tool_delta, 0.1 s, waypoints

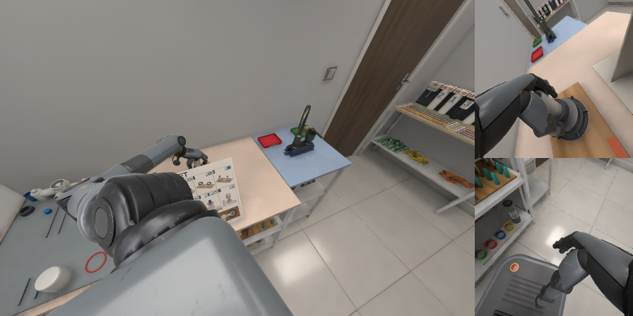R 152 986 -50, -52 85 9, 78 43 46, 96, tips 17 -13 122, 29 106 123, 6 107 125, -18 107 121. L -214 654 573, 0 100 0, -84 0 -54, 56, tips 17 -10 124, 27 -82 124, 6 -83 125, -13 -40 66. Base. Head 54 46. Camera 1564, 0 72 70, 100 0 0

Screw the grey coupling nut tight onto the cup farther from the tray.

R501500500500500500500t500500500i500500500m500500500r500500500 L500499501500500502499t501500500i500500500m500500500r500500499 B499500500 E499500
